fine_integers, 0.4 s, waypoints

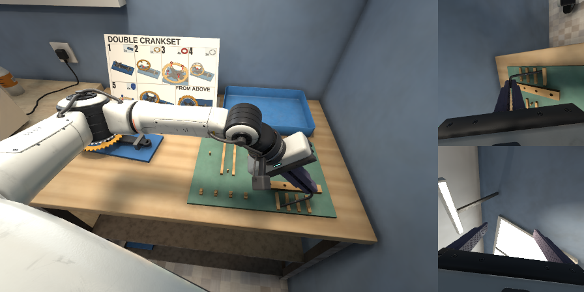R 385 -15 1883, 63 71 32, 44 2 -90, 128. L 445 -85 948, 20 -66 -72, -21 69 -69, 7. Base. Head 22 48. Camera 143 30 1359, 62 26 -74, 38 -92 0
38467,-1452,188296,-12679,2608,-9048,12800,44520,-8453,94765,-4125,27868,-11161,653,0,0,0,3915,8362

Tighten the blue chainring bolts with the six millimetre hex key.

38463,-1488,188294,-12678,2609,-9047,12800,43613,-5325,96763,-4472,30271,-4575,724,-4,-1,3,3911,8359
